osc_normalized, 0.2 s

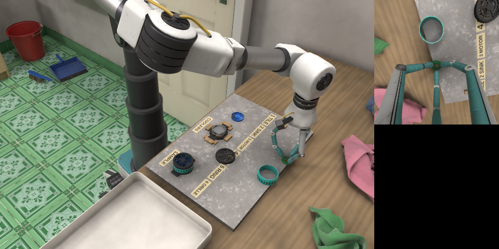R 562 126 39, 0 0 -100, -80 60 0, 21, tips 0 -17 199, 15 9 199, -13 8 199. Base. Camera 853 -524 782, -55 48 -69, 66 75 -1

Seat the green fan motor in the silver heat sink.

[0.000, -0.005, -0.020, 0.000, 0.000, 0.000, 0.86, 0.000, 0.026, -0.008, -0.040, -0.022, -0.014, 0.031, -0.019, -0.015, 0.000, 0.000, 0.000]
